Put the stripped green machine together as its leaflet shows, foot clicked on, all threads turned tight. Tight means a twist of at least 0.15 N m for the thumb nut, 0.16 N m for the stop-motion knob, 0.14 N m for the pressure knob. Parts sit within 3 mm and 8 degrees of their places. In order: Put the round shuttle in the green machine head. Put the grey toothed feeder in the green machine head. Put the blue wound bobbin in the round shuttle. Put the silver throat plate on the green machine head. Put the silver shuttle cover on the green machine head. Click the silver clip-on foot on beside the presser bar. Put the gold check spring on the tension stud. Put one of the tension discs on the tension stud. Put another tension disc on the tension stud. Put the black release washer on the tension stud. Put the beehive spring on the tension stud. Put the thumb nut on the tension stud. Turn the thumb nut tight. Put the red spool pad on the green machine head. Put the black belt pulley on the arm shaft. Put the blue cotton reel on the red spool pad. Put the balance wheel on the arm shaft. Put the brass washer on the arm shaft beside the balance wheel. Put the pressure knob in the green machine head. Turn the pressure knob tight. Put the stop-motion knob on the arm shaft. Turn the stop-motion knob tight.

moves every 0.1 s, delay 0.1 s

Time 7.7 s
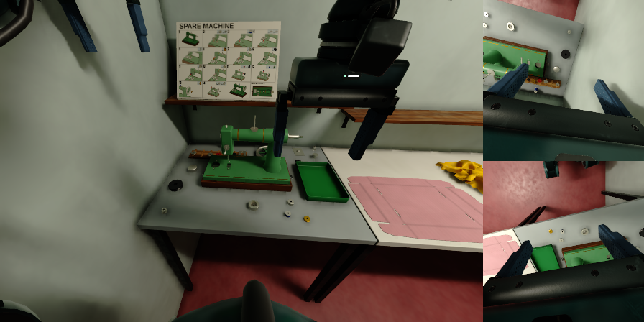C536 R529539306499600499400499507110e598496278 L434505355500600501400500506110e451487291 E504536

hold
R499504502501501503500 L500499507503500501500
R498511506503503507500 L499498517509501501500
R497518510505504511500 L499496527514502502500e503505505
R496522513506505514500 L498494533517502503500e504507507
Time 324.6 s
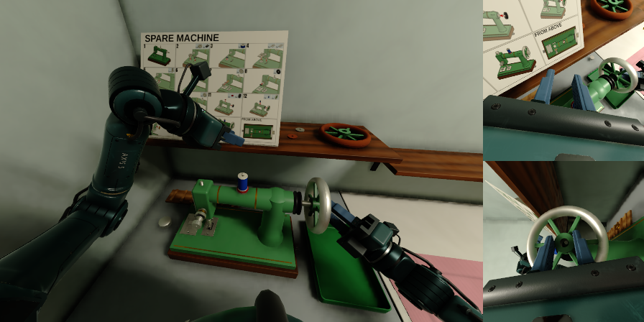C535 R550584322438482577502597525031e619589215 L496547341561557555562510422030e420578309 E508535

hold
hold
hold
hold
R499497499500499500500
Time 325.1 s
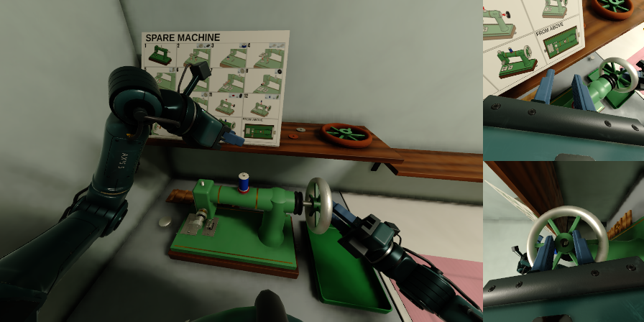C535 R551584322438482576502597525031e620588214 L496547341561557555562509422030e420578309 E508535

R500496500
hold
R501498501
hold
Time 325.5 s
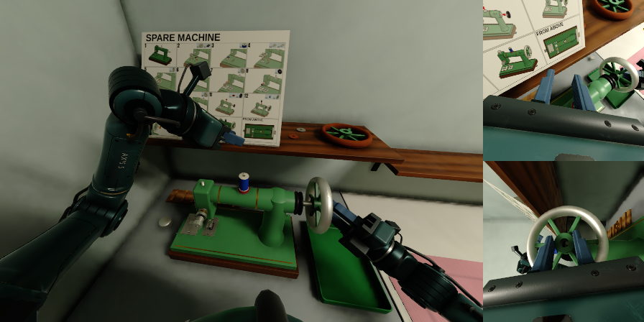C535 R551584322437483576503597524031e621587215 L496547341561557555562509422030e420578309 E508535

hold
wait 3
R498498500
R497498500
R496498500
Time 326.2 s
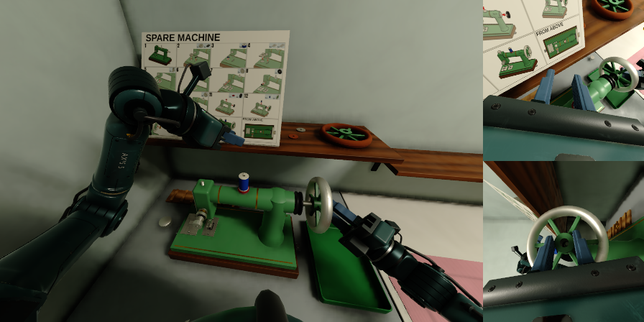C535 R551584323437483576503597524031e621587215 L496547341561557555562509422030e420578309 E508535

R494498500
R492498501
R499498500
hold
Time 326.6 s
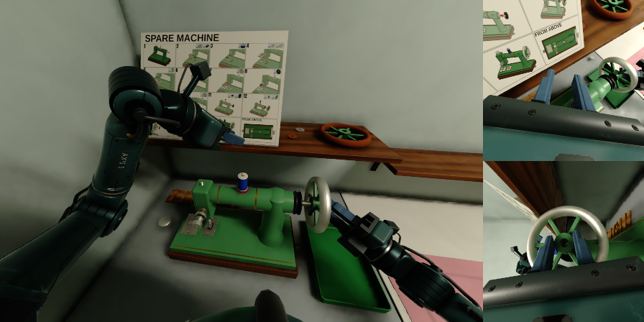C535 R550584323438483576503597524031e620588215 L496547341561557555562510422030e420578309 E508535

hold
hold
R498498500
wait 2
R499497499
R500497499
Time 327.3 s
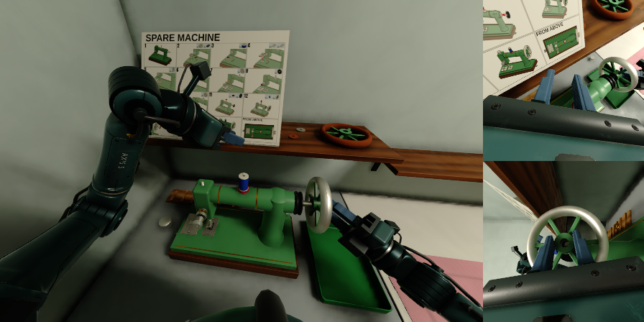C535 R551584323437483576503597524031e621587215 L496547341561557555562509422030e420578309 E508535

R500498500
R501500500
R500501500
hold
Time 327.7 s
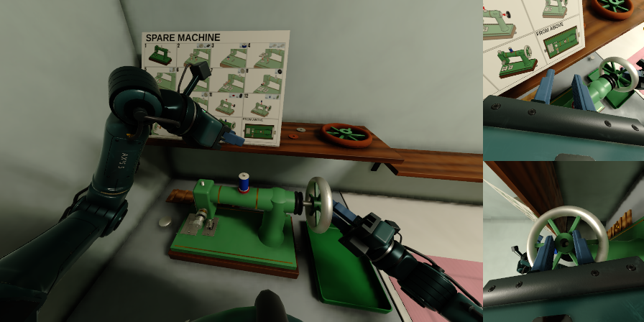C535 R551584323437483576503597524031e621587215 L496547341561557555562509422030e420578309 E508535

hold
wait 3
R501498500
hold
hold
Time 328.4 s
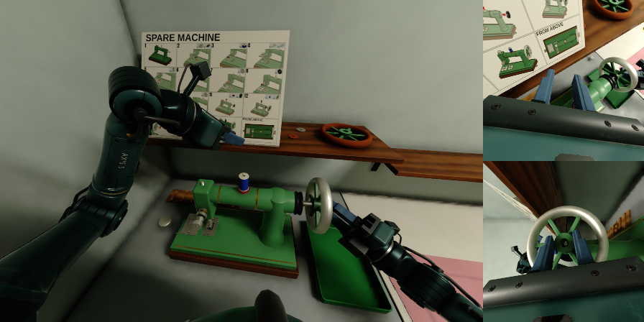C535 R551585323437483576503597524031e621587215 L496547341561557555562509422030e420578309 E508535

hold
R499498499
R498498499
R497497500
R496497501
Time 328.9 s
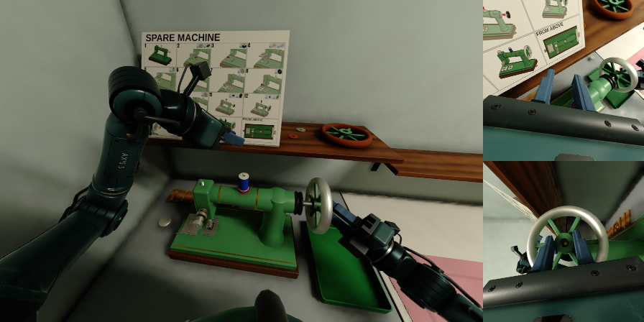C535 R551585322437483576503597524031e621587215 L496547341561557555562509422030e420578309 E508535

R495498501
R493497501
R492497501
R493497501
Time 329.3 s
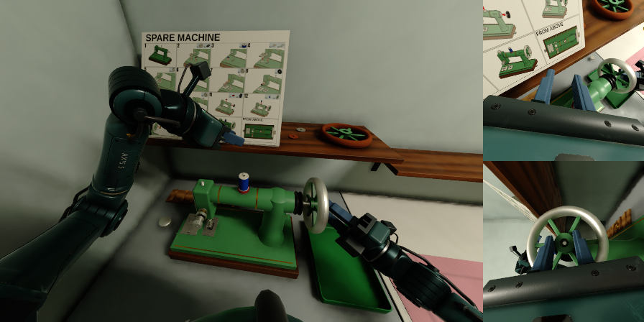C535 R549585323437483576503597524031e620588216 L496547341561557555562509422030e420578309 E508535

R494497501
R494497501
R494497501
R494497501
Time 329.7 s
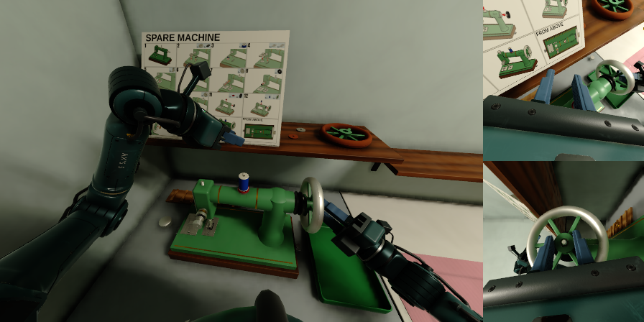C535 R546585323437483576503597524031e619590217 L496547341561557555562509422030e420578309 E508535

R494497501
R494497501
R494497501
R494497501
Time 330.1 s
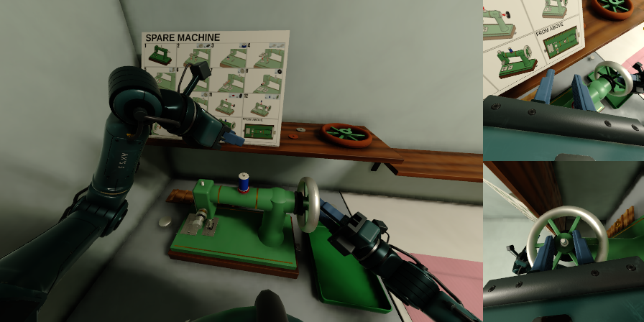C535 R544585323437483576503597524031e618592217 L496547341561557555562509422030e420578309 E508535

R494497501
hold
R496497501
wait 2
R499498500
hold
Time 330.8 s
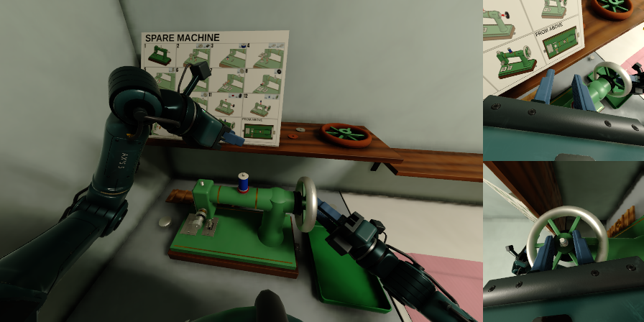C535 R543585324437483576503597524031e617593218 L496547341561557555562509422030e420578309 E508535

hold
hold
R500499500
hold
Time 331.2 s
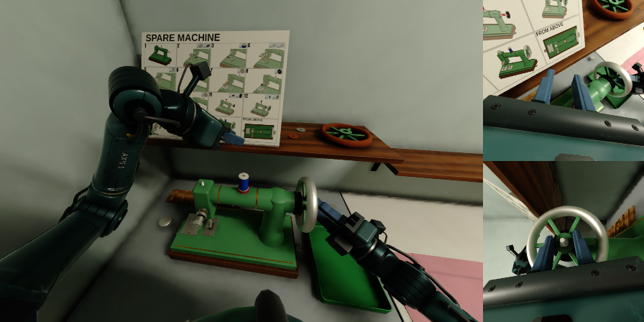C535 R543585324437483576503597524031e617593218 L496547341561557555562509422030e420578309 E508535

hold
hold
R500500500500500500510
R500499500500500500508
R500500500
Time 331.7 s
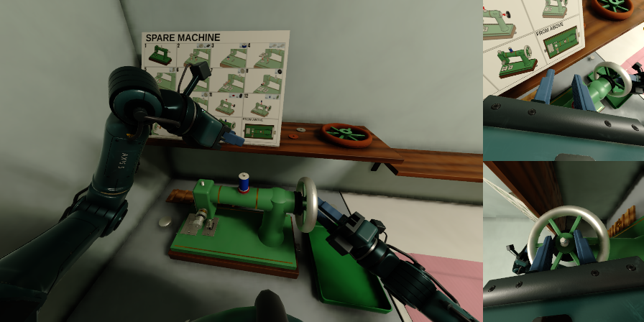C535 R544585324437483576503597524034e618592218 L496547341561557555562509422030e420578309 E508535

R500502500
hold
hold
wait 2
R500501500
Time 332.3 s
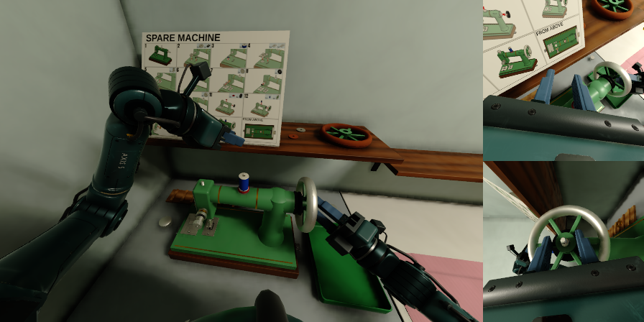C535 R544585324437483576503597525039e618593218 L496547341561557555562509422030e420578309 E508535

R499501500
R499501500
hold
hold
R509501493 L499501498498501496500
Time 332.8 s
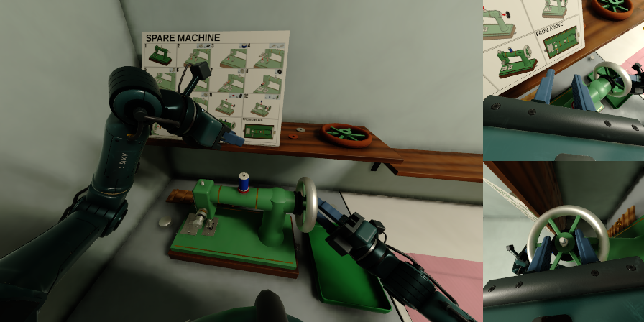C535 R543585324437483576503597524039e617593218 L496547341561557555562509422030e420578309 E508535

R521502487500499500500 L497503495496503491500
R533502493503496497500 L496506493495505487500
R541501505507492493500 L494508493494505485500
R545500512508488490500 L492513496494505484500
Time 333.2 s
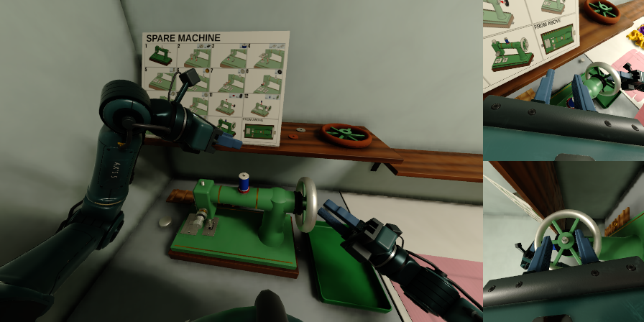C535 R551586321435483574504597526039e622586214 L495548340569552550559499420030e418583305 E508535

R544500513506486489500 L490517497495505483500
R542500513503485488500 L484524500496504483500
R540500513501486486500 L478529506498502484500e492539447
R540499513500488485500 L472532514501501487500e495533449
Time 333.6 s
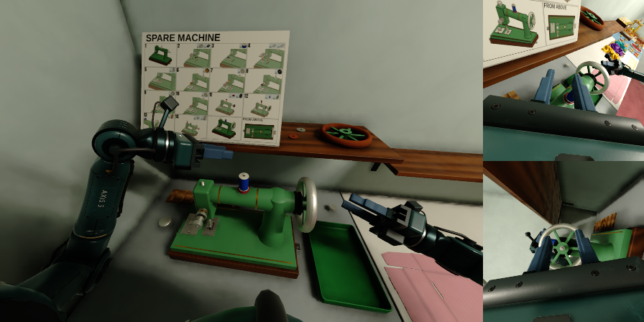C535 R572586326418490557513592536039e630571223 L489557339584535541550478416030e413598290 E508535

R540499513498489484500 L469531521504500491500
R539498513497491483500 L468528527506499495500
R538496513496493482500 L468525531507499497500
R536496511496496483500 L470528530508500501500
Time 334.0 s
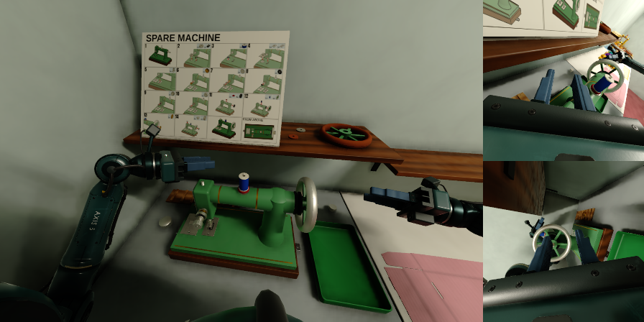C535 R589585332411511544529588537039e631568233 L476569348588522543548477415030e411608272 E508535

R533495510496498484500 L474535525510500504500
R526495508496499487500 L483543514510502508500e502506489
R519495505497499490500 L492549505508505510516e503506489
R511498503499500495500 L502549504506508513500e501501498
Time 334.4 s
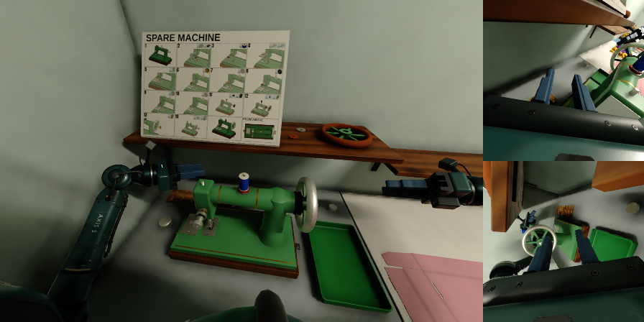C535 R601583336414532539546582534039e631565241 L467585356587522544547492412031e411610268 E508535

L508547508504509515500e500496509
L510540511502510515500e500492519
R499500500500500500500 L509534513500511515500e501490525
L508529514499511516500
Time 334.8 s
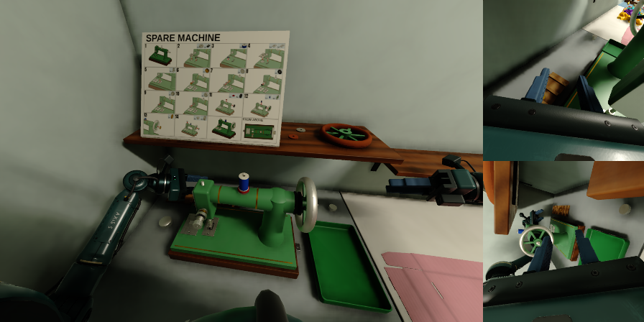C535 R603583336415535539548581533039e631564242 L470604360586538533534505406046e411609270 E508535

L507526514499510516500
L504522513498510515500
L502520512497511515500
L500517512497510515500
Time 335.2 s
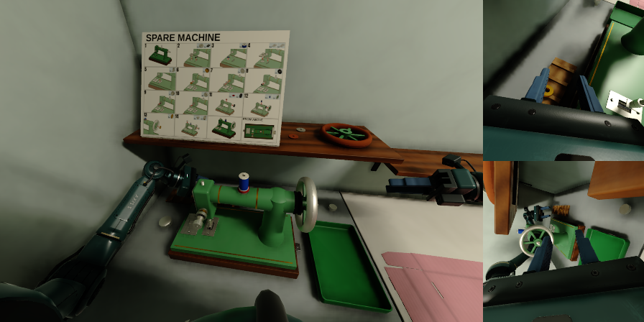C535 R603582336415535539548581533039e631564242 L472615366580557519518508402046e413603283 E508535

L500516511498510515500
L498515510497510515500
L497514509497510515500
L497512508497510514500
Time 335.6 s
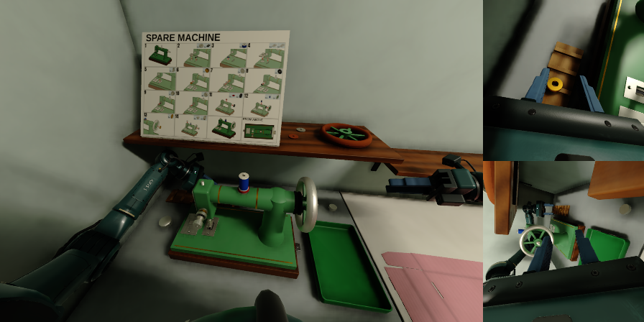C535 R603582336415535539548581533039e631564242 L471622370567574504501505400046e416595295 E508535

L498511507497509512500
L498510505498506510500
L500510503499504507500
L500506501
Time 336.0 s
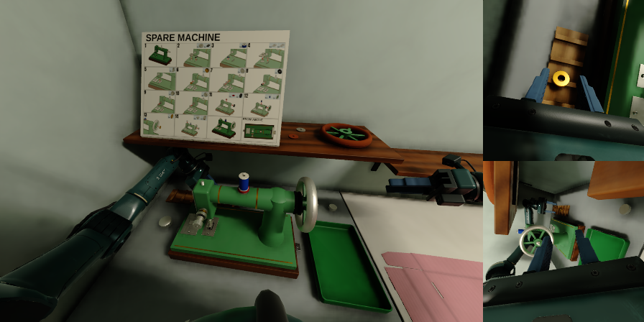C535 R603582336415535539548581533039e631564242 L470626373554584494489500401046e422588303 E508535

L500502500500501501500
hold
hold
L501505500
L503511500500499499500
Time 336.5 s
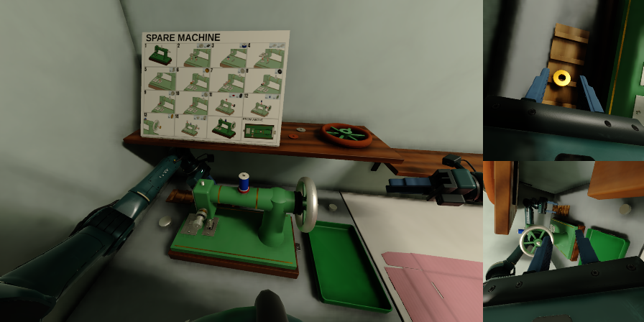C535 R603582336415535539548581533039e631564242 L470627373552585494488500401046e423587304 E508535

L504513499
L503511500
L502509500
L502507500
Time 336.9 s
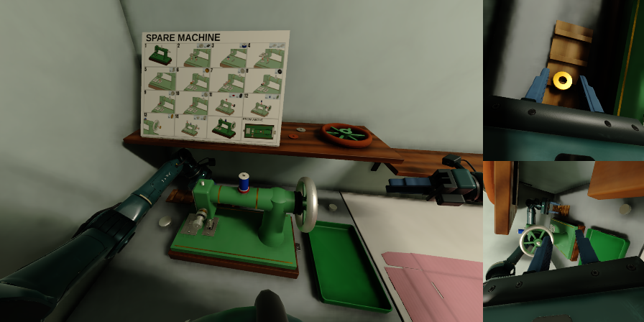C535 R603582336415535539548581533039e631564242 L472632373553585494488500401046e424589303 E508535

L501504499
hold
L500500500
hold
L500500500500500500476
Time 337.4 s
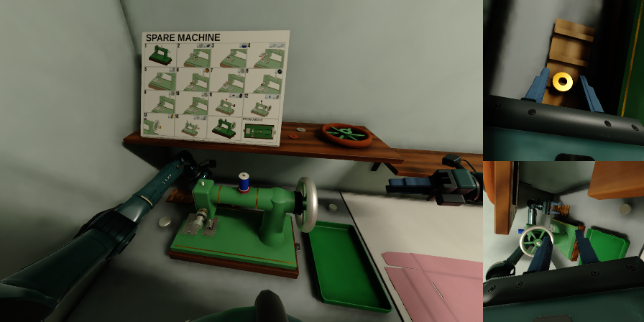C535 R603582336415535539548581533039e631564242 L472634373553585494488500401046e425589303 E508535

L500500500
hold
hold
hold
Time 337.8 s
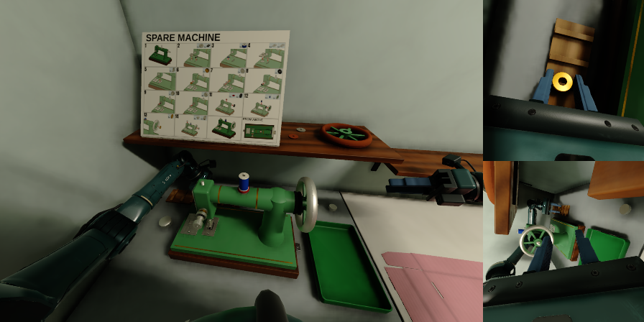C535 R603582336415535539548581533039e631564242 L472634373553585494488500401033e425589303 E508535

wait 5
L499500500
hold
hold
hold
L498489501500500499500
L497479501500498497500e496500499
L498479501501494492500
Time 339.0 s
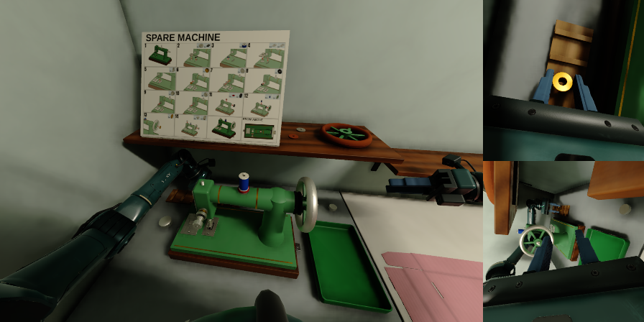C535 R603582336415535539548581533039e631564242 L471631373554584494489500401033e424589303 E508535

L501487500500490488500
L502489500500488485500
L502487499500488484500
L502485497500488484500
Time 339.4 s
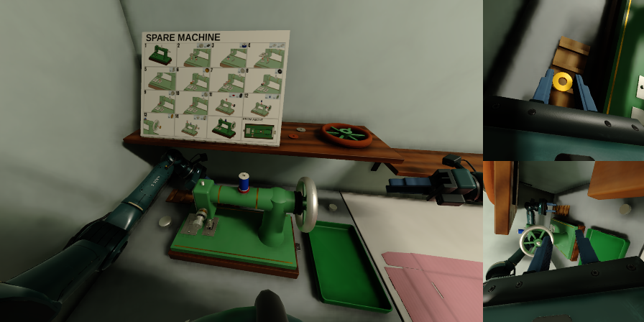C535 R603582336415535539548581533039e631564242 L472625373568573503503502400033e420593299 E508535

L501484496500488484500
L500484496499489484500
L499482495498489484500
L498481493498489484500
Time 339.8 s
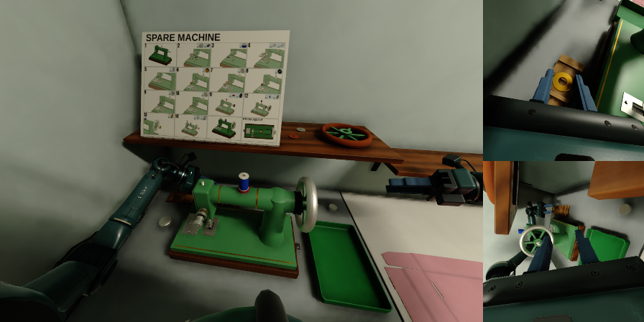C535 R603582336415535539548581533039e631564242 L472618372582556516520498402033e417599290 E508535

L497479491498489483500
L496479490497490483500e501516476
L495478489497491484500e503515476
R500500500 L493477487496491483500
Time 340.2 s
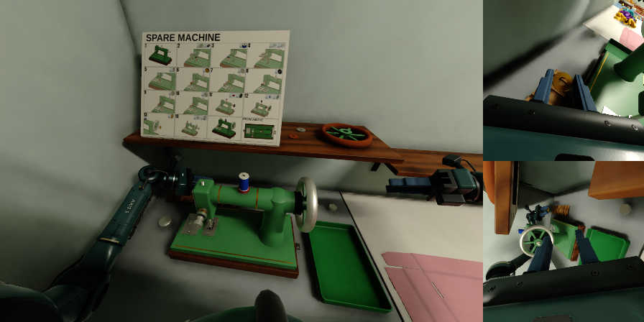C535 R603582336415535539548581533039e631564242 L471609368589536528534488407033e415606280 E508535

L491475485496491483500
L490475483495492483500
L489474481495493483500
L489473478495493482500
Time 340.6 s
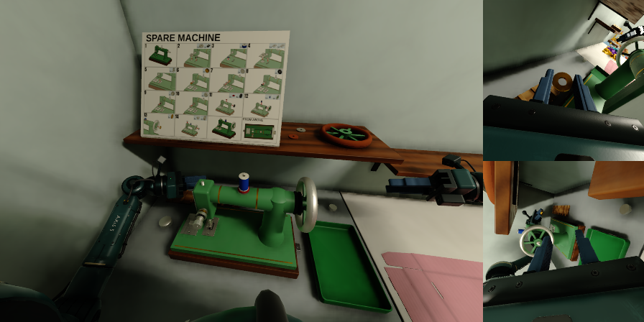C535 R603582336415535539548581533039e631564242 L467599361591515538541473413033e415612269 E508535

L488473475494494482500
L488471471494496482500
L489470468493497482500e508509469
L490469464492499482500e509508468
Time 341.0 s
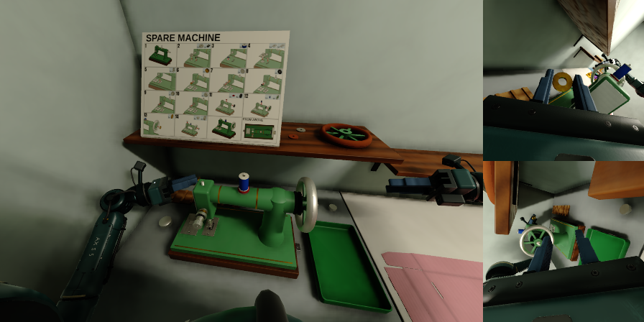C535 R603582336415535539548581533039e631564242 L462587350589495545538456419033e417616256 E508535

L493469461492502483500
L498467456492506484500
L502468453493509485500
L507472456494512488500
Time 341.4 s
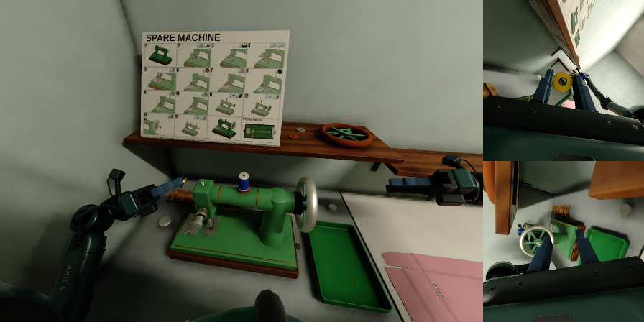C535 R603582336415535539548581533039e631564242 L460573332588479543522439424033e419618243 E508535

L510478461495513491500
L510484468496512495500
L508489476498510497500
L505494487499506499500
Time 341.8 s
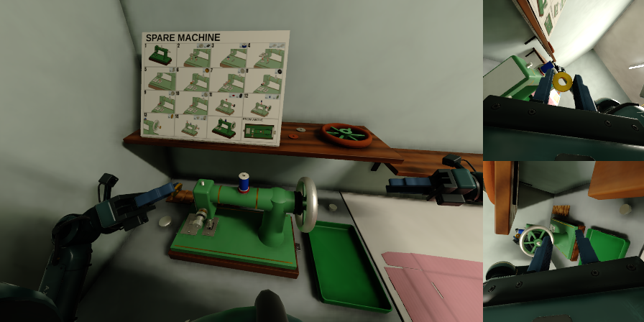C535 R603582336415535539548581533039e631564242 L463564317591471530502432427033e418617235 E508535

hold
L500500500500501500500
hold
hold
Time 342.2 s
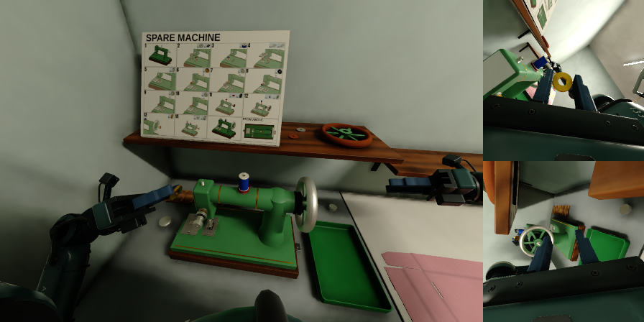C535 R603582336415535539548581533039e631564242 L464564315592471526499431427033e418617235 E508535

hold
B498498498
B496494495
L501500500 B492488491
B489484488
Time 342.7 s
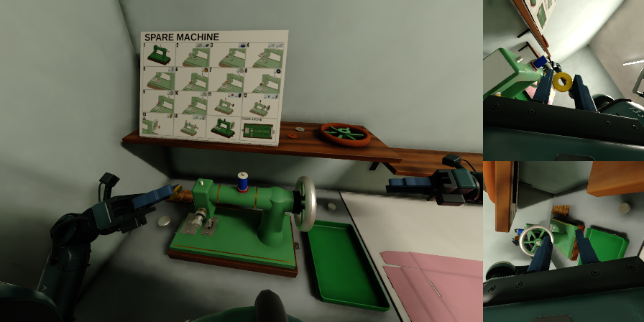C535 R603582336415535539549581533039e631564242 L464564315592471526499431427033e418617235 E508535

B486479484
B483475481
B481472478
B478469475
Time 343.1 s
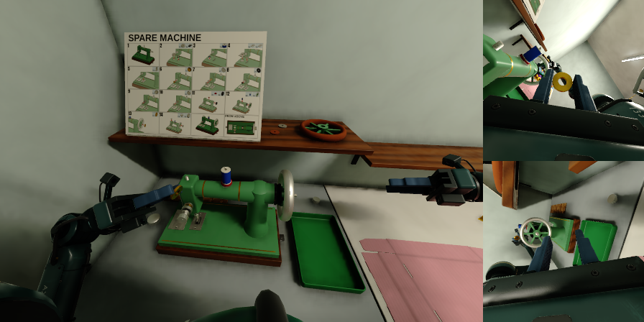C535 R603582336415535539549581533039e631564242 L464564315592471526499431427033e418617235 E508535

B477467474
B475465472
B474463471
B474463471
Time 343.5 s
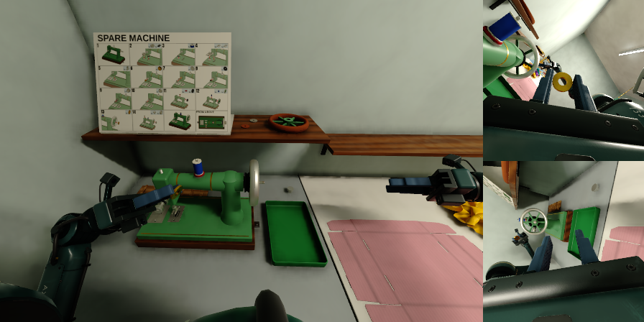C535 R603582336415535539548581533039e631564242 L464564315592471526499431427033e418617235 E508535

B474462470
B474463471
B474464471
B476466473
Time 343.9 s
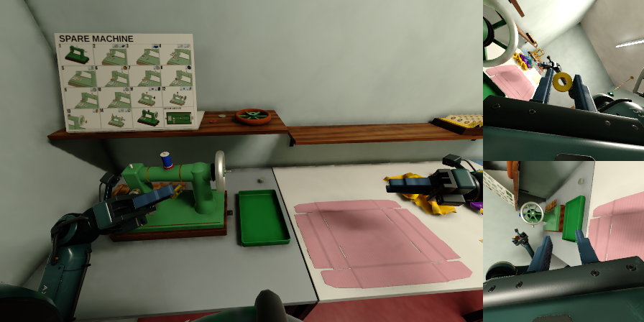C535 R603582336415535539548581533039e631564242 L464564315592471526499431427033e418617235 E508535

B478468474
B479471476
B481474479
B484477482
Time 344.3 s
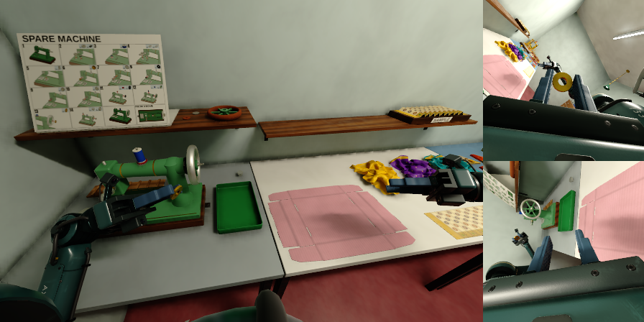C535 R603582336415535539548581533039e631564242 L464564315592471526499431427033e417617235 E508535

B487480485
B490485488
B493490492
B497495496
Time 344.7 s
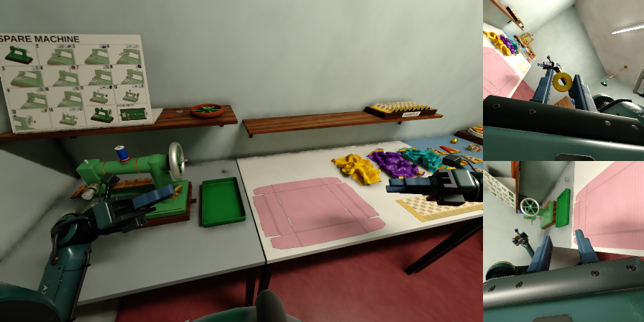C535 R603582336415535539548581533039e631564242 L464564315592471526499431427033e417617235 E508535

hold
hold
hold
hold
